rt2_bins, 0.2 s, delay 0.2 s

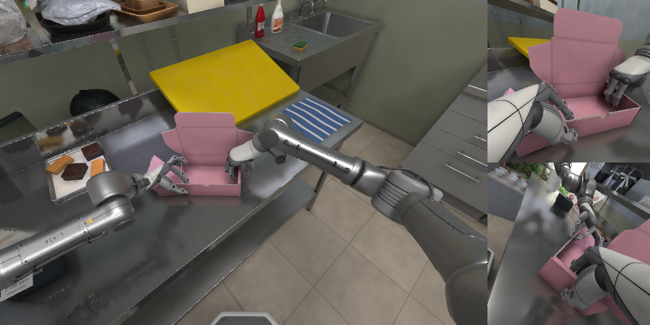R 588 16 880, 3 5 -100, -11 99 5, 6, tips 17 40 133, 25 63 134, 6 61 134, -11 46 57. L 535 194 892, 1 -64 -77, -100 0 -1, 48, tips 16 -35 136, 23 -54 133, 12 -146 110, -13 -145 106. Base. Head 0 49. Camera 126 0 1477, 66 0 -75, 0 -100 0

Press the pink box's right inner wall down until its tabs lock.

0 132 129 147 129 120 129 255 128 128 128 128 128 128 128 128 128 128 128 128 130 129 129 129 125 128 174 128 128 128 128 128 128 128 128 128 128 128 128 128 128 128 128 128
